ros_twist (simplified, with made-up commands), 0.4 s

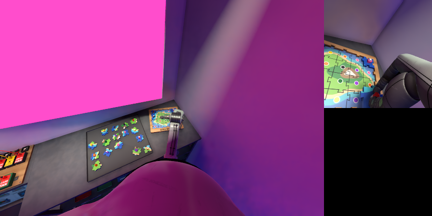R 642 -19 88, 6 0 -100, 98 -20 6, 1, tips 21 41 148, 22 68 150, 8 54 76, -14 52 67. Base. Head 9 50. Camera 107 11 868, 64 10 -76, 15 -99 0

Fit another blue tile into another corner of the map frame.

twist: {linear: {x: 0.046, y: -0.053, z: -0.074}, angular: {x: 0.00, y: 0.00, z: -0.03}}
gripper: {position: 0.000}
thumb: {thumb_x: 0.000, thumb_y: 0.000, thumb_z: 0.000}
index: {index_x: 0.000, index_y: 0.000, index_z: 0.000}
middle: {middle_x: 0.000, middle_y: 0.000, middle_z: 0.000}
ring: {ring_x: 0.000, ring_y: 0.000, ring_z: 0.000}
cmd_vel: {linear: {x: 0.000, y: 0.000}, angular: {z: 0.000}}
head: {pan: 0.00, tilt: 0.00}
